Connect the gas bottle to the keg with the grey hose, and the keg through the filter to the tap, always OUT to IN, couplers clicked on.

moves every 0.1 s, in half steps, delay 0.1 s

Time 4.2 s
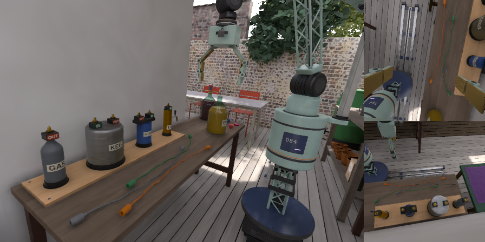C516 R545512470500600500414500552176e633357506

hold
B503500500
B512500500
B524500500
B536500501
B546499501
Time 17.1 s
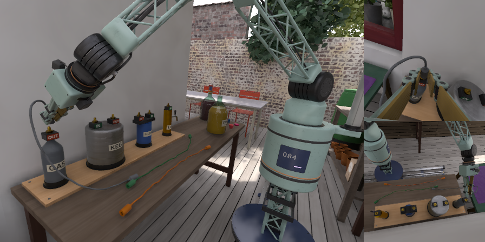C516 R390547404431561540543490590022e532423413

R482510510490510504500
R488506506496504502500
hold
hold
R500500500500500500500
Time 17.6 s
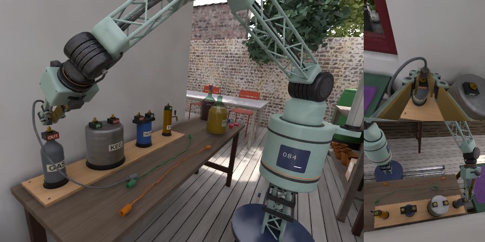C516 R387549406434563540552500585022e529427414

hold
hold
R500502498498500498500
R500506496498500496500
R498512498
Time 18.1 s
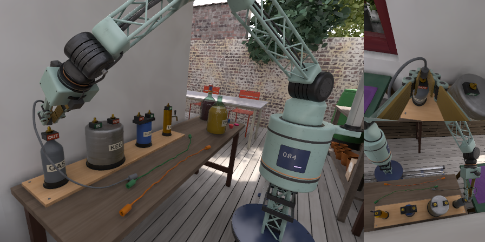C516 R387549406434563540552500585022e529427414

R500516500
R500518500
R500518500
R500520500
R502522500
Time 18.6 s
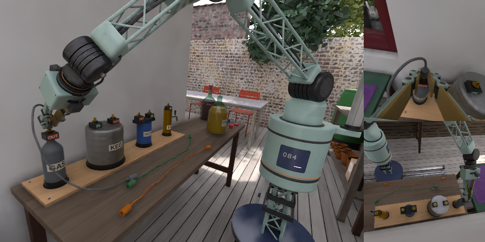C516 R386552406435564540552500585022e528429413

R500526498
R500528498
hold
hold
R500518498
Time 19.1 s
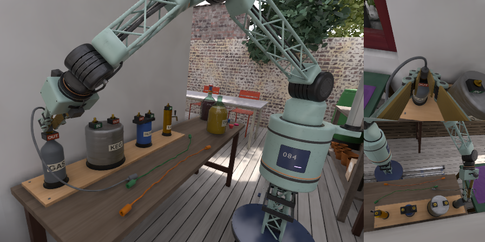C516 R386555406433562541552500585022e527431412

hold
hold
hold
R500508498
R500500498
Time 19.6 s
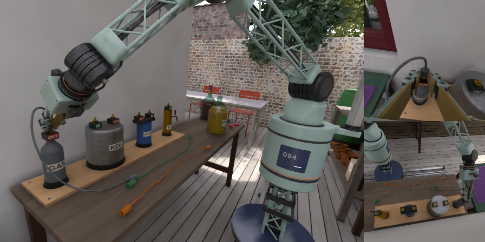C516 R386555406434563541552500585022e527431413

R500496498
hold
R502496498
hold
hold
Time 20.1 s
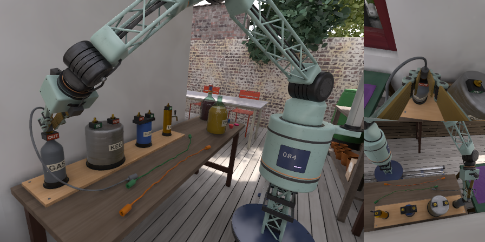C516 R386555406434564540552500585022e527430413

R500496496498500500524
R502498498500500502500
hold
R500498498
hold
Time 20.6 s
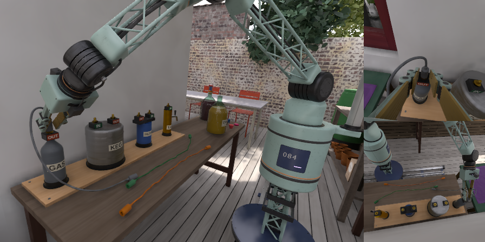C516 R387555405435564540552500585040e527430413

hold
hold
hold
hold
R520496490500498498490
R542490477500494496500
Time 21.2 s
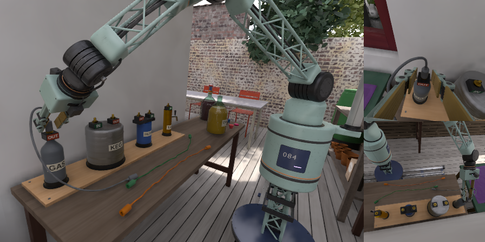C516 R387554406435564540552500585046e527430413

R558486471498478494500
R562492473494462492500
R564496483488452488500
R564502487484450484500
R564510495482452480500
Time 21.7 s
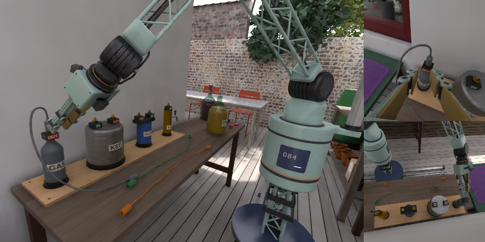C516 R402552399429569518526502597036e536413418

R564514501480454476500
R564520507478456474500
R562526515477456470500
R564536521479456468500
R562536525481458466500
